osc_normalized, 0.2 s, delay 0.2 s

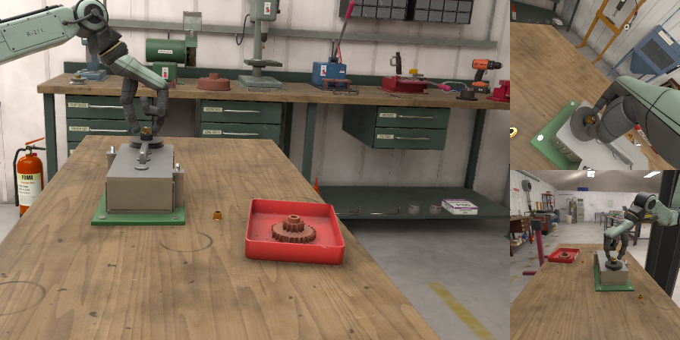R 478 -344 136, -1 0 -100, 46 -89 0, 13, tips 19 34 149, 21 79 150, 8 52 88, -13 49 78. Base. Camera -639 -775 364, 95 15 -26, 17 -98 6

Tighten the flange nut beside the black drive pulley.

[-0.006, -0.004, 0.001, 0.010, 0.006, 0.344, 0.78, 0.000, 0.000, 0.000, 0.000, 0.000, 0.000, 0.000, 0.000, 0.000, 0.000, 0.000, 0.000, 0.000, 0.000, 0.000]
